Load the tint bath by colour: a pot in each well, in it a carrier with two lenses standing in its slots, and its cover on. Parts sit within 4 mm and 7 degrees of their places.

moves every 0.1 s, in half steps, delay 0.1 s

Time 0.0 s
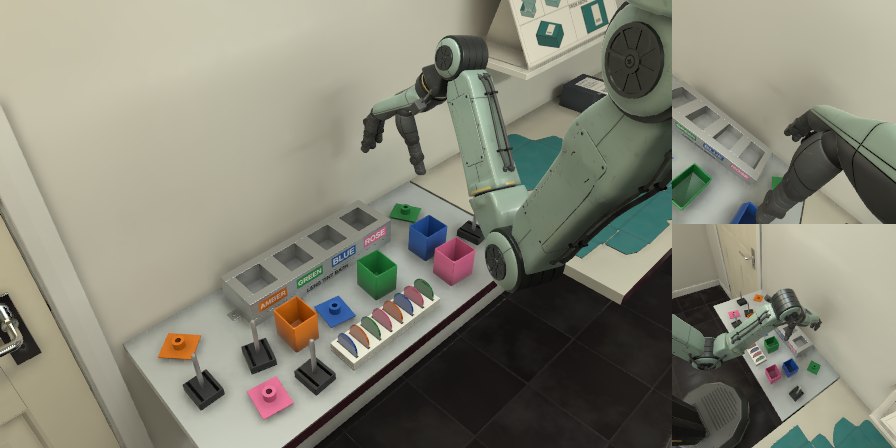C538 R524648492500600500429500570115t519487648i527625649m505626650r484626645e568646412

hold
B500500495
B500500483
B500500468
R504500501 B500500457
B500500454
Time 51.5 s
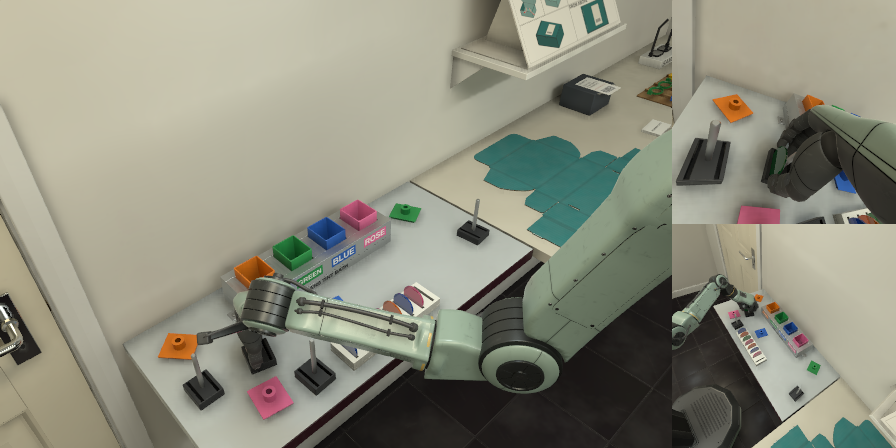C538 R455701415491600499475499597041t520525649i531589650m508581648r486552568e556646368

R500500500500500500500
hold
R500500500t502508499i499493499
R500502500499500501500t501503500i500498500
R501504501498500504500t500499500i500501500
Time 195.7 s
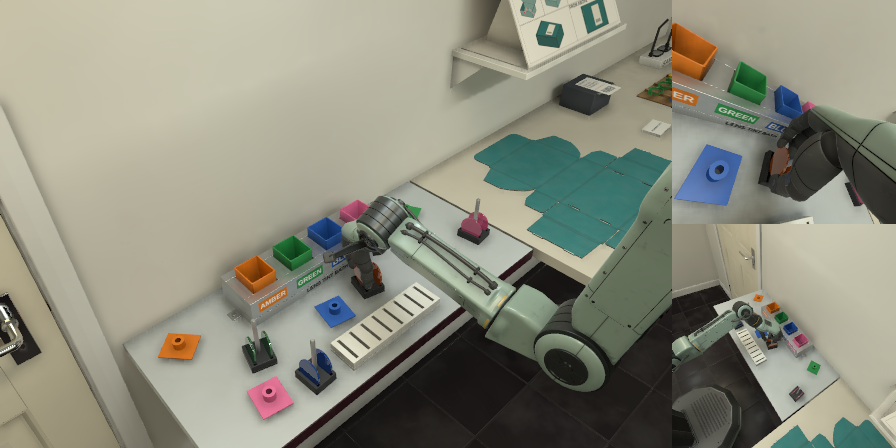C538 R507698461508600506475497597040t519526649i531589650m508580648r486551567e578651372

R501512501498500507500
R503512503496500510500
R506510503493500513500
R506508503494500514500
hold
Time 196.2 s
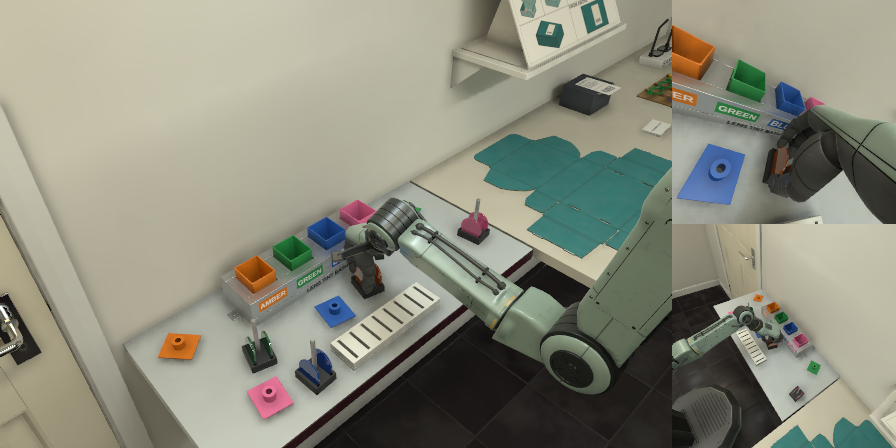C538 R507701461498600501475498597040t519526648i531590650m508580648r486551567e581652371

hold
hold
R500502500
Rt502506499i499493499
R503502500499500501500t501502500i500498500
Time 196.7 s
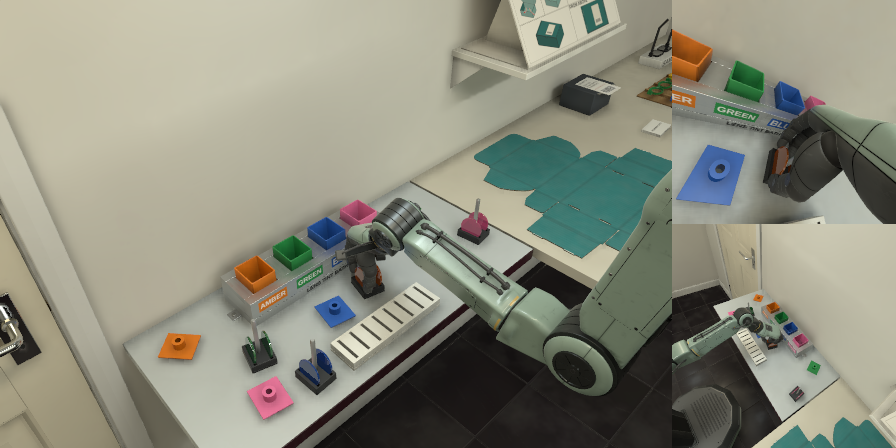C538 R507701461497600501475498597040t520526648i531590650m508580648r486551567e581652371

R503504500497500503500t500499500i500501500
R501504501497500506500m500501500
R501502501497500506500i500501500m500502500
Rt500499500i500501500m500502500
Rt500497500i500503500m500504500
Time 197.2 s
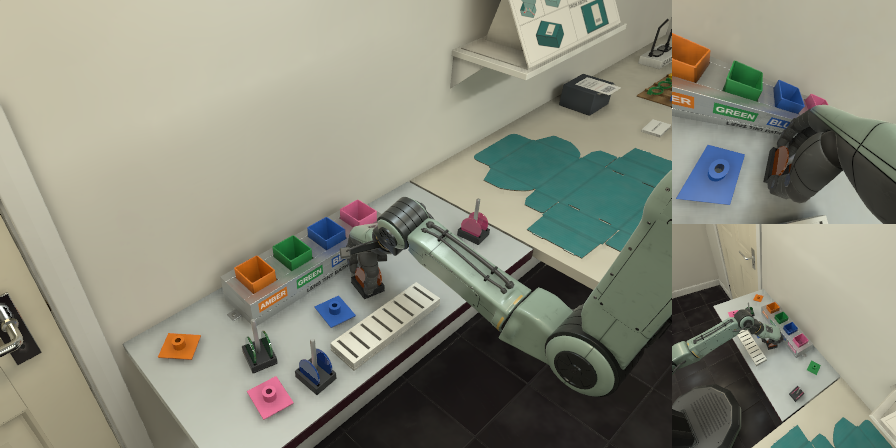C538 R508702461494600499475500597044t519524648i532592650m508582648r486551567e582652371

Rt500493500i500506500m500509501r500499504
Rt500492500i499506499m500513501r500499506
R500496500t500495500i499503499r500499507
R499476499503500497500m500506501r500499507
R497450497504500493500i500499500r500499506
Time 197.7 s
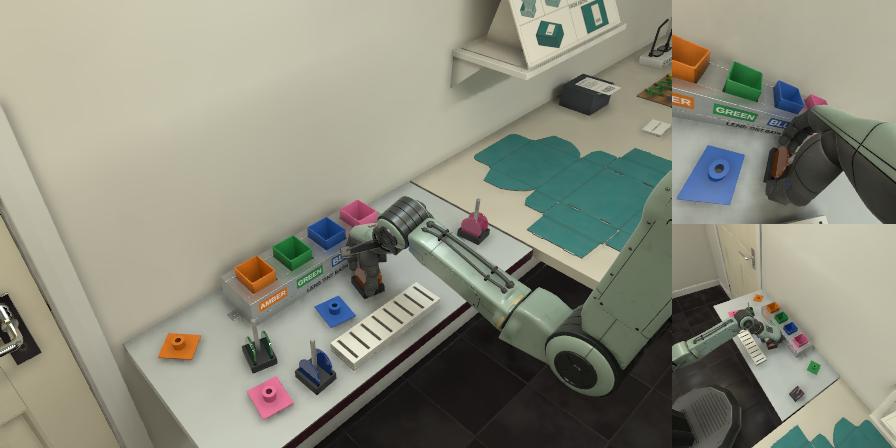C538 R508700461495600500475499597061t519516648i531598650m508595649r487550575e582652371

R496420498r500499504
R499398501500502497500m500501500
R503404503499522499500
R504424504497546497500
R504454504497562497500
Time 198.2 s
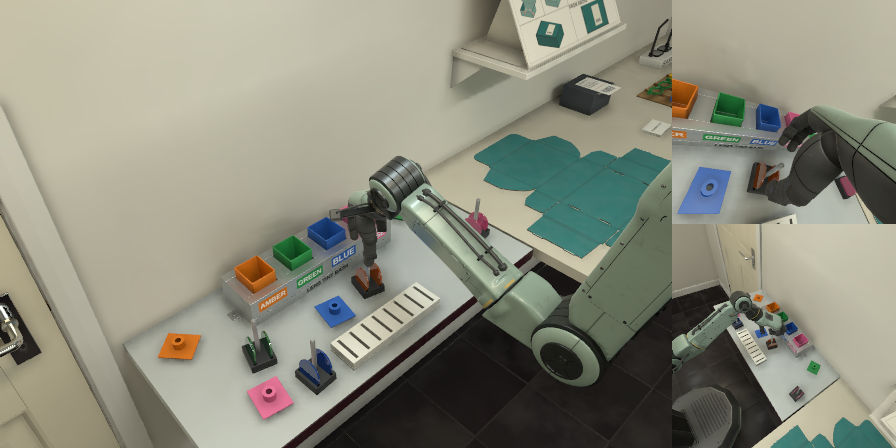C538 R508677461497600501492499600062t519516648i531597650m508597650r487549579e575650376

R503480506499566496500
R504502504499550496500
R503514503497530497500
R501512501499514499500
hold
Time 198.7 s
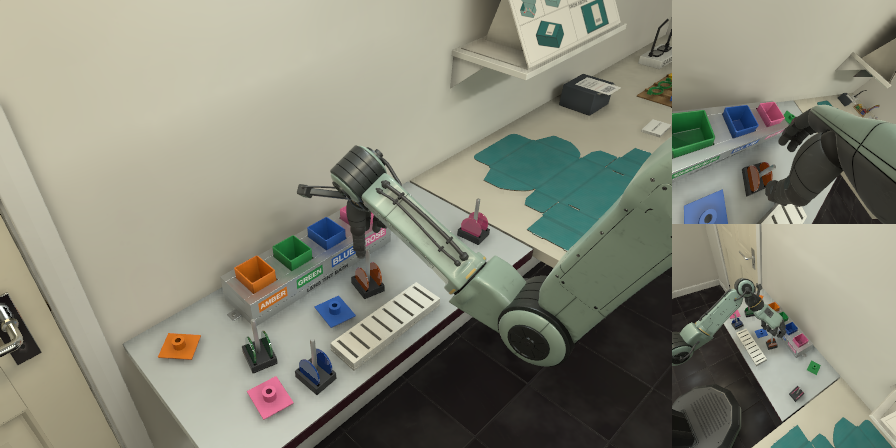C538 R509676462500600500531500595062t519516648i531597650m508597650r487549579e567648381

R500500500
hold
hold
hold
hold
R500512500t500503500i500497500m500497500
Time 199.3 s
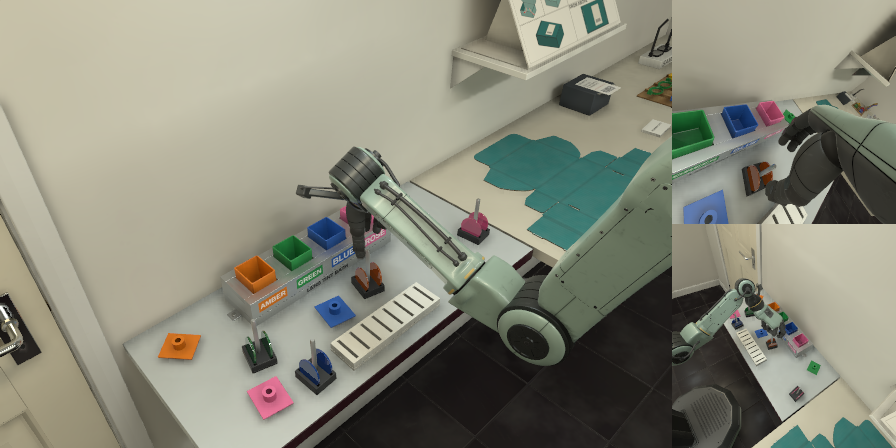C538 R509676462500600500531500595062t519516648i531597650m508597650r487549579e567648381

R500526500t500507500i500493500m500493500
R503538500t500510500i500491500m500491500
R503542500t500511500i500490500m500490500
R503538500t500510500i500490500m500490500
R501530499500498500500t500509500i500489500m500489500
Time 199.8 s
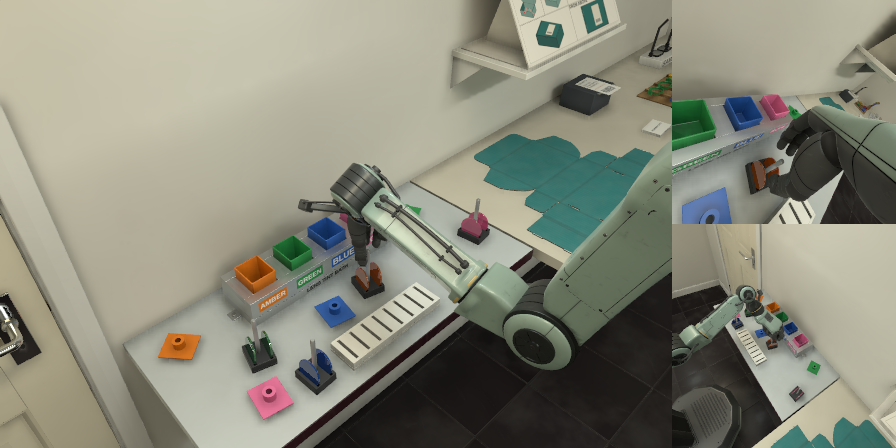C538 R509686462500600500531500595036t519529648i531584650m508584650r487549579e569649379

R500516500t500509500i500496500m500495500
Rt500502500i500496500m500495500
Rt500503500i500497500m500497500
Rt500501500i500499500m500498500
Rt500506499i500498500m500497499r500500498
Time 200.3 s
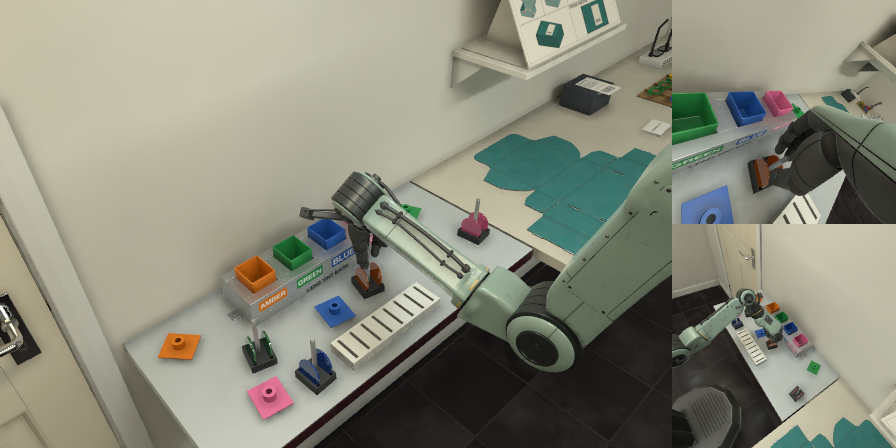C538 R509688462500600500530500595021t520536649i531576650m508575650r487549579e569649379

Rt500501500i500497500m500497500r500500501
Rt500503500i500495500m500495500
Rt500503500i500495500m500496500
Ri500495500m500495500
Rt500503500i500495500m500495500
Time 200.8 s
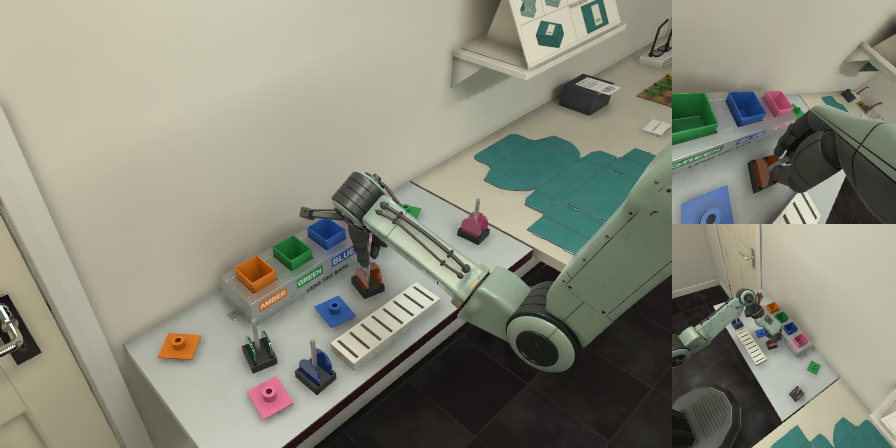C538 R509688462500600500530500595010t520541648i531570650m508569650r487549580e570649379

Rt500503500i500495500m500495500
Rt500503500i500495500m500495500
Rt500503500i500495500m500496500
Rt500503501
Rt499500500i500499499
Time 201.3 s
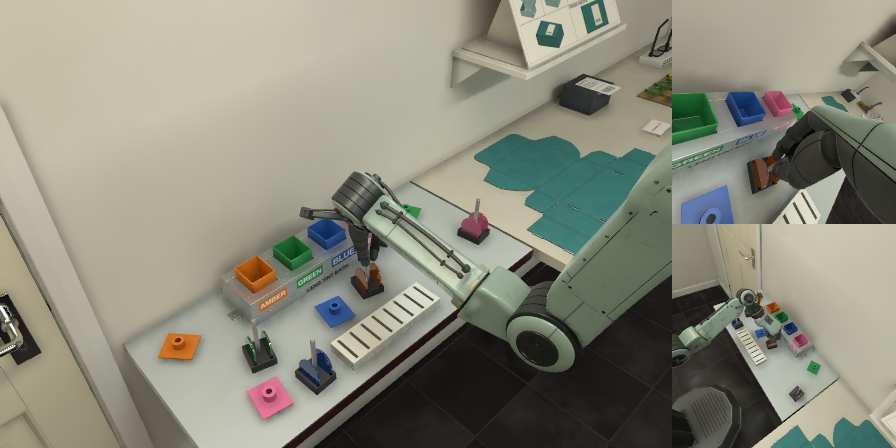C538 R509688462500600500530500595000t520544649i531563650m508563650r487549580e570649379

Rt500503499i499498499m500498499r500500497
Ri499499499r500500496
Rt500505499i499497500m500497499
Rt500504499r500500497
Rr500501497
R506500503497500506500
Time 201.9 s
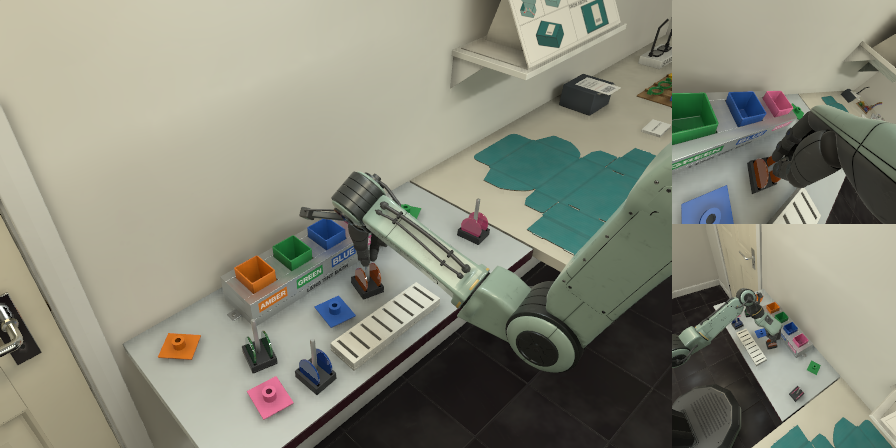C538 R509688462500600500530500595000t520545649i530562650m508562650r487549575e569649379

R510498504497500511500
R514498506495500515500
R514496506493500515500
R510494504493500510500
R503492503497500506500
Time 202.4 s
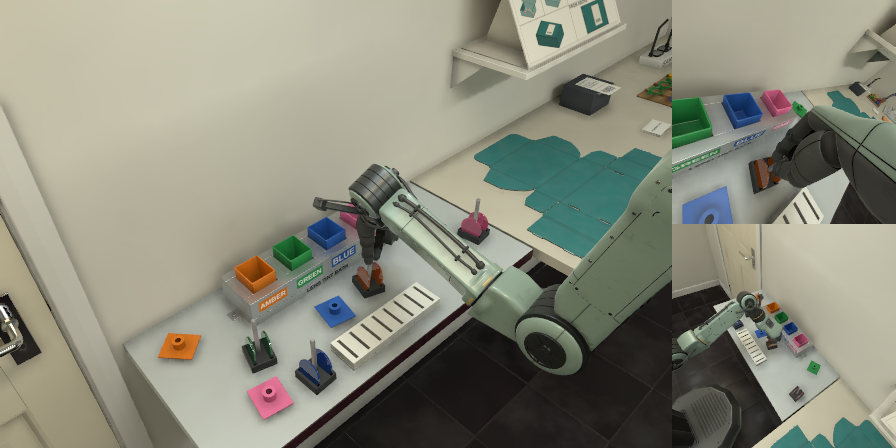C538 R512687463489599495530508595000t520545649i530562650m508562650r487550574e573650378

R500488500
R500484500
R500484500
R500484500
R494474500
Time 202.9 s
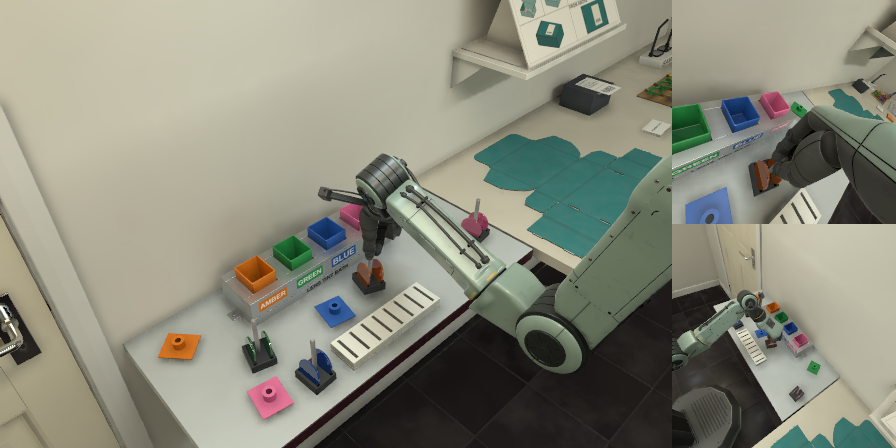C538 R512683463487599495529509595000t520545649i530562650m508562650r487550574e573650379

R487462498
R476452498499498499500
R465446495499496499500
R446442493500494497500
R431442491500492497500
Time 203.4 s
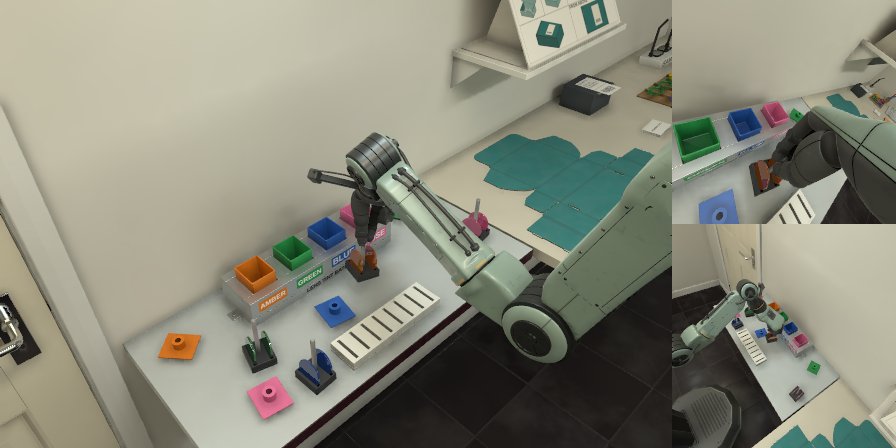C538 R505671462488599494528509596000t520545649i530562650m508562650r487550574e565647384

R418452490500490500500
R411462488500488500500
R406472488501488499500
R400480488501488499500
R400488488501488499500
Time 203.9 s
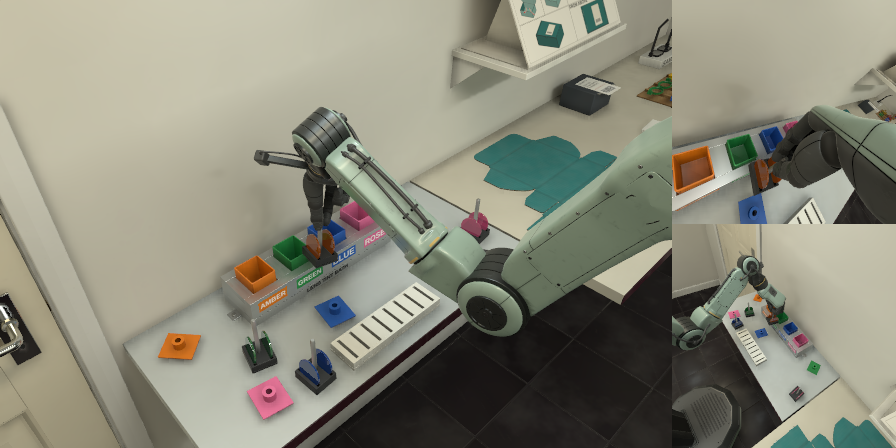C538 R481661460491599494518508598000t520545649i530562650m508562650r487550574e548638389

R404496486501488499500
R414504488500488500500
R427508490500490500500
R444508493501494501500
R459510495501496501500
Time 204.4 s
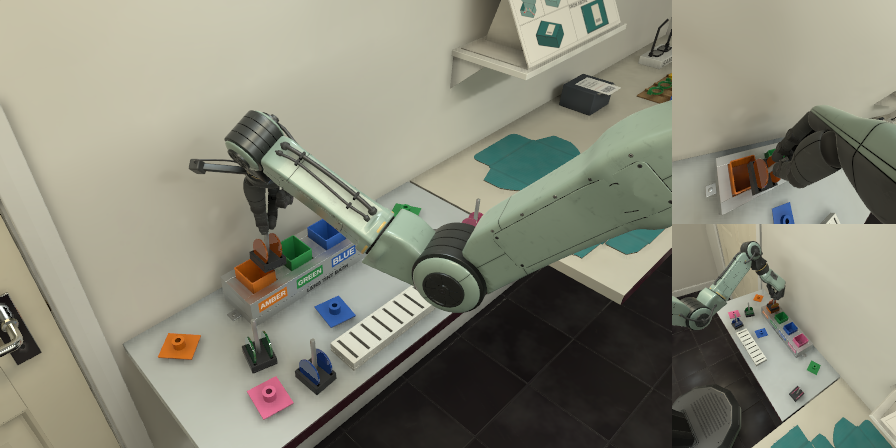C538 R458661456494600494508507599000t520545649i530562650m508562650r487550574e534629391

R476510498
R489506500
R497504500
hold
hold
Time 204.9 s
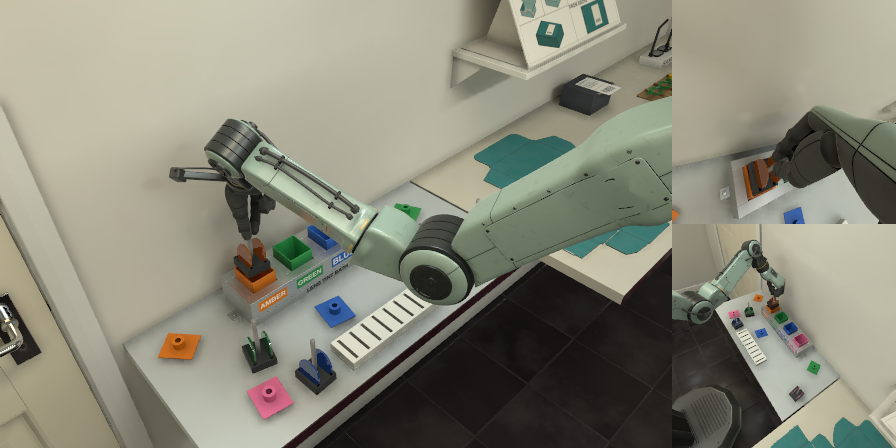C538 R453663456493600494507506600000t520545649i530562650m508562650r487550574e532628391

hold
hold
R503502497507496507500
R506504494515494513500
R507506490517496512500
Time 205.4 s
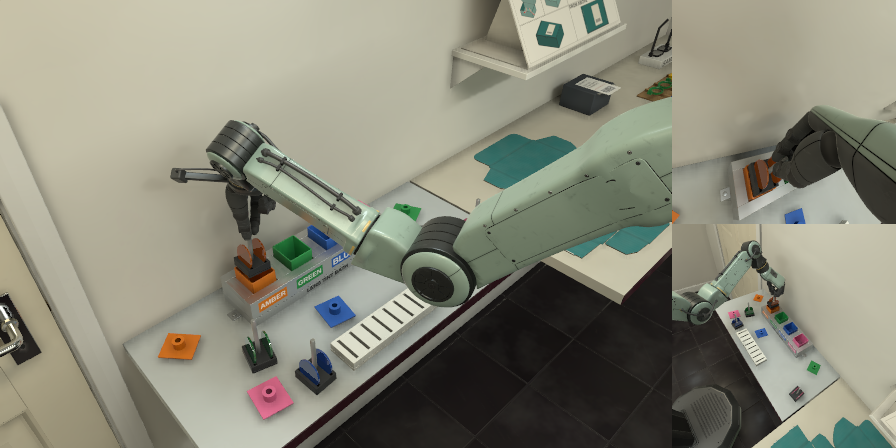C538 R453663456490599497505503600000t520545649i530562650m508562650r487550574e536632388

R506508492511500509500
R503508494507500504500
R503508500504500502500
R506504500501500501500
R510502499
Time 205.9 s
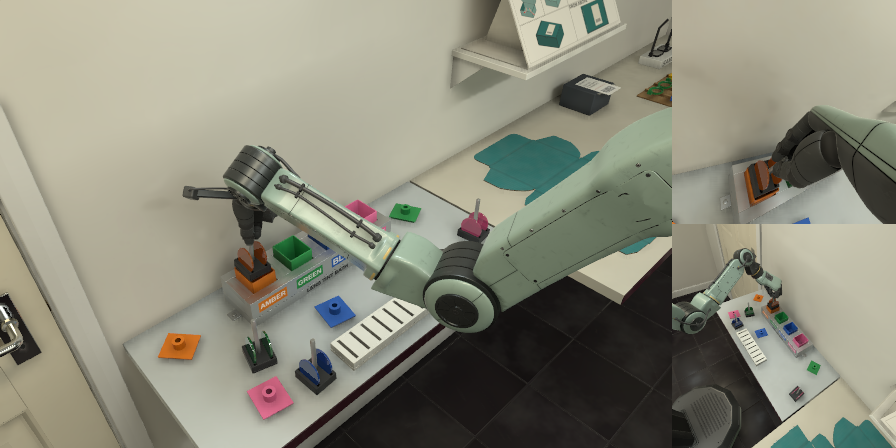C538 R454665455484599506504495600000t520545649i530562650m508562650r487550574e541636385

R513500499
R510500499
hold
R499502501500500497500
R494504503497500494500
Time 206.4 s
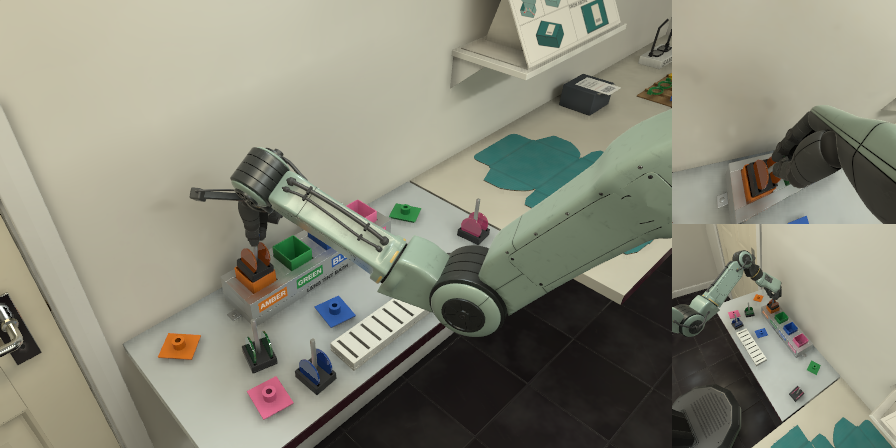C538 R456666454484599506504495600000t520545649i530562650m508562650r487550574e542636385

R491504503495500491500
R489504505492500488500
R487506507492500488500
R493504504
hold
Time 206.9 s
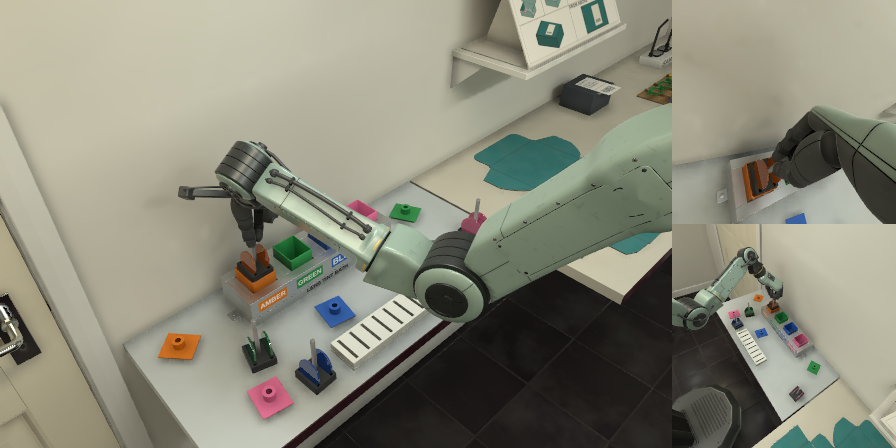C538 R453667455493600500503500600000t520545649i530562650m508562650r487550574e536631388

hold
hold
R499510499
R497524500
R499532499
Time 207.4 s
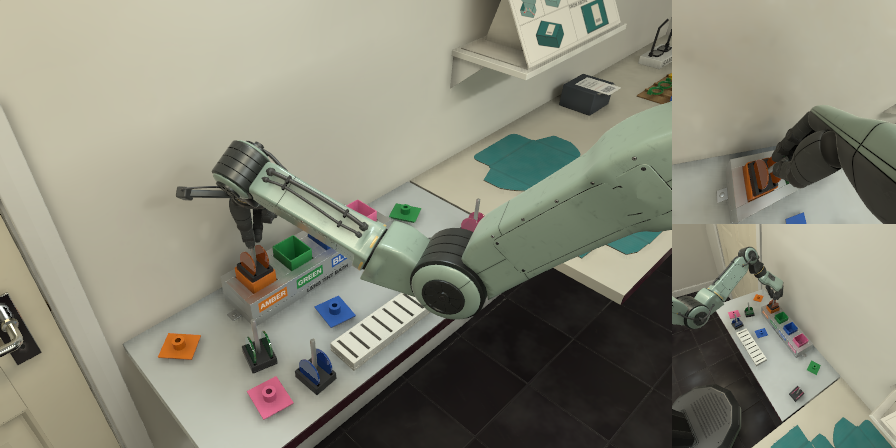C538 R453669455493600500503500600000t520545649i530562650m508562650r487550574e536632388

R500534497
R500534497
R500534497503498500500
R499530499
R499526499
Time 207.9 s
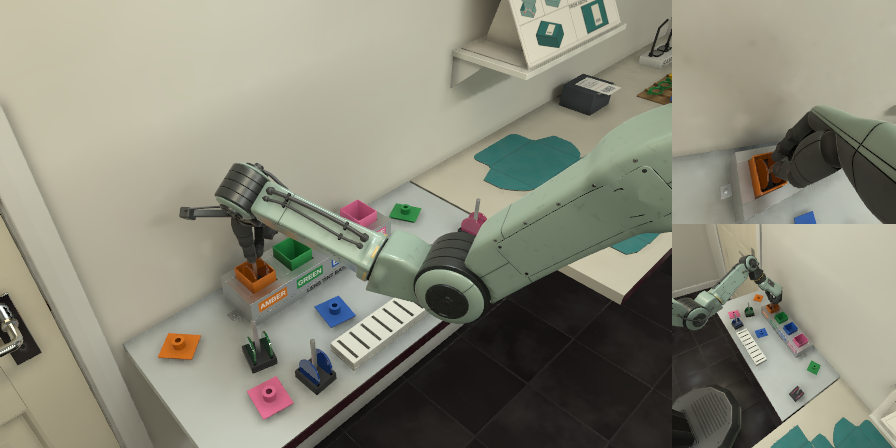C538 R453679455493600501503499600000t520545649i530562650m508562650r487550574e537633386

R497516497501500499500
R497506497504500496500
R497502497504500496500
R497502497504500496500
hold
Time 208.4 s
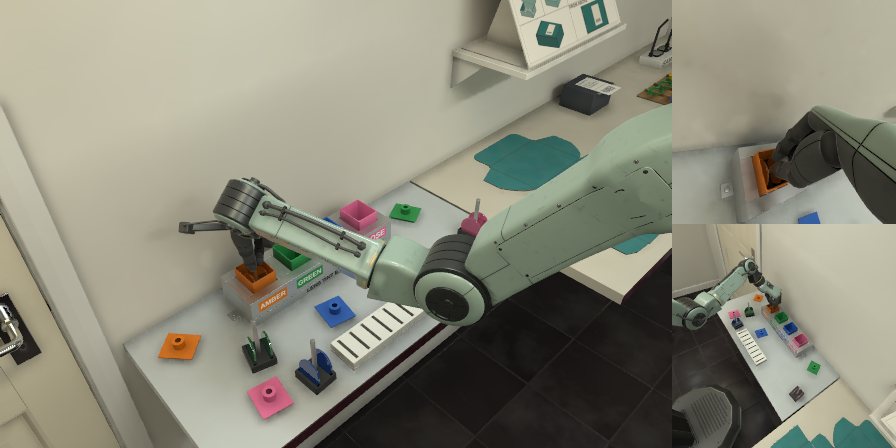C538 R452682454496600504502496600000t520545649i530562650m508562650r487550574e536632386

R499502499
hold
hold
R500508500i500498499
R500514500t500501499i500503500m500501499r500500501
R500516497t500496500i501508501m500508500r500499504
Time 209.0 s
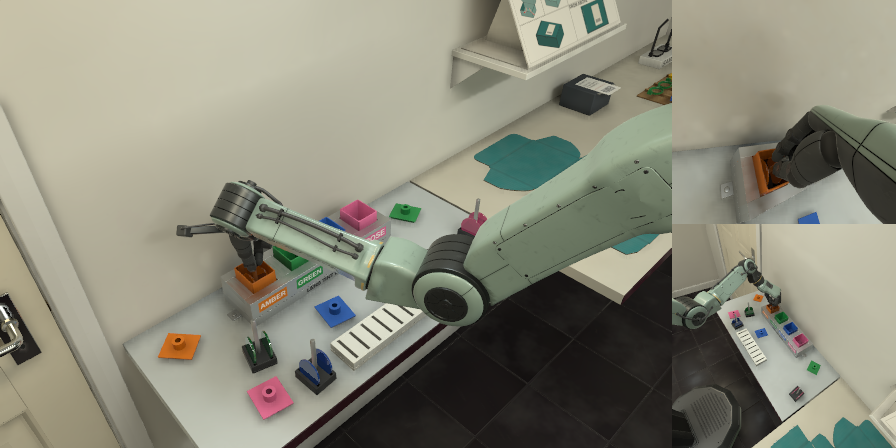C538 R452682454496600505502495600000t520545649i531561650m508561650r487550574e536632385

R500514497t500493500i501512500m500511500r500499506
R500508500i501510501m500512501
R499502501t500496500i499506499
R500500500m500503500
hold
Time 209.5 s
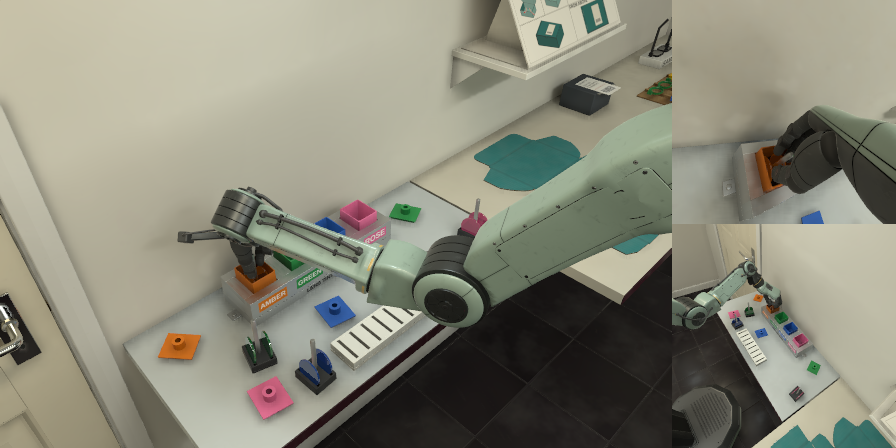C538 R452685454497600505502496600018t520538648i531574650m508575650r487549580e536633385

hold
hold
R500478500
R500450500
R501418499
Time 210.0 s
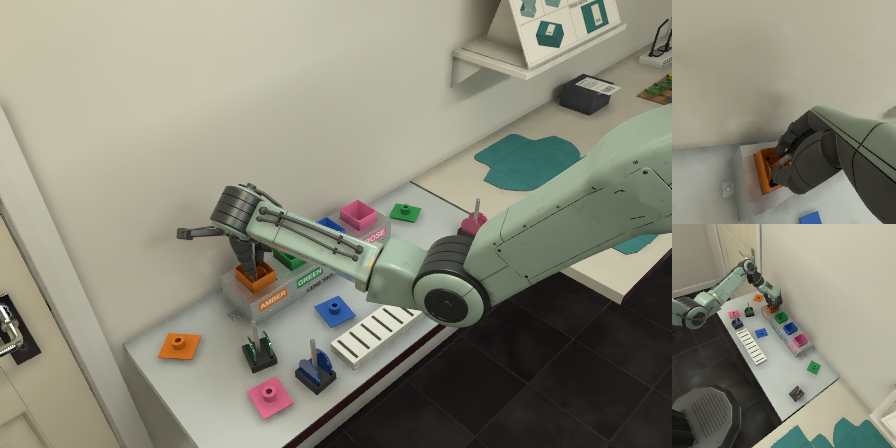C538 R452680454496600505502495600018t520538648i530575650m508575650r487549580e536632385

R503398492
R505412462499502499500
R507446429497502497500
R509494403496502496500
R512534391496504496500
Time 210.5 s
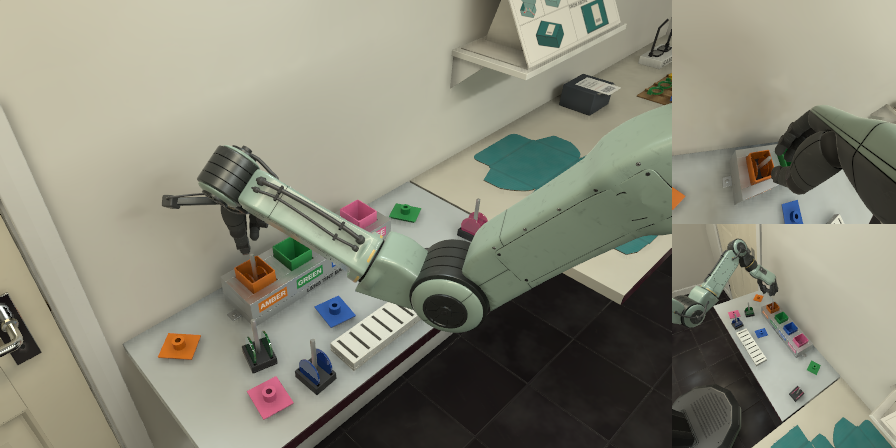C538 R454662440497600503504497600018t520538648i530575650m508575650r487549580e536634380

R512554391496504496500
R511554398494502497500
R509550425
R505540456497500497500
R502524479
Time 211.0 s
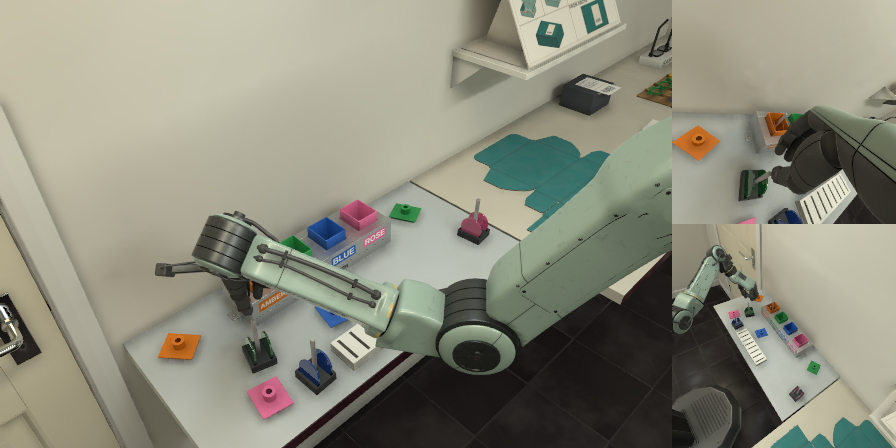C538 R456675417499600501506499600018t520538648i530575650m508575650r487549580e541639370

hold
hold
hold
hold
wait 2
R500512500
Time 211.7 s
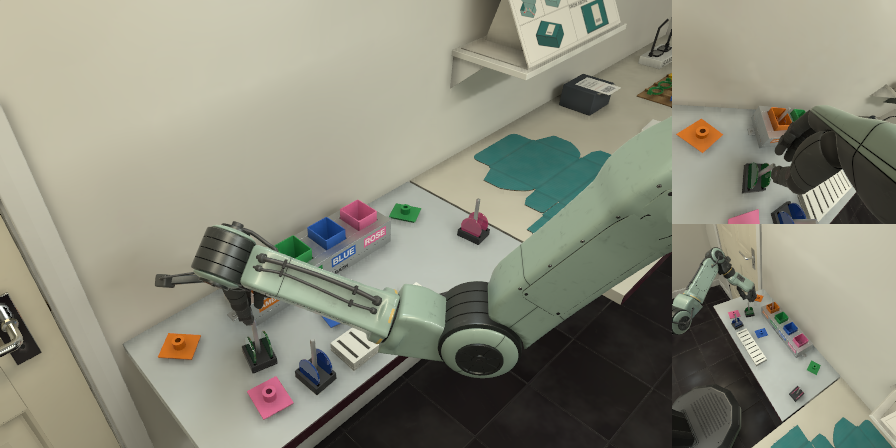C538 R457676416500600500506500600018t520538648i530575650m508575650r487549580e541639370

R500526500
R500536500
R500540500
R499536501500502500500
R501528501
